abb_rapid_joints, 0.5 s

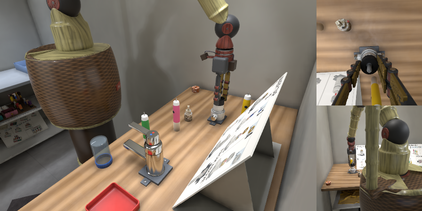R joints 9 42 29 74 0 35 22, 668 -102 106, -1 0 -100, 52 85 0, 41. Torso joints 417. Base. Camera 515 -840 477, -13 87 -48, 99 11 -6
MoveAbsJ [9.1,42.2,28.6,74.4,-0.2,35.0,22.4], vmax, fine, tool0;
g_MoveTo 41.0;
Set_torso [416.8];
Set_base [0.0,0.0,0.0];

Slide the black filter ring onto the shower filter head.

MoveAbsJ [9.1,42.1,28.5,74.4,-0.2,35.1,22.5], vmax, fine, tool0;
g_MoveTo 54.1;
Set_base [0.1,0.1,0.0];
